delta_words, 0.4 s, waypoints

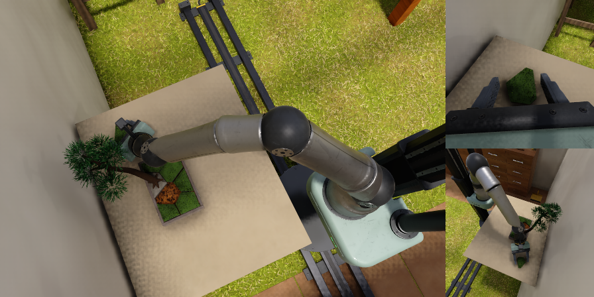R -313 1000 316, -62 65 44, 57 0 82, 69. Base. Camera 1041, 0 97 26, 100 0 0

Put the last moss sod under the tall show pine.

R left 10 down 14 away 7 ccw 1 close 6 B500500500
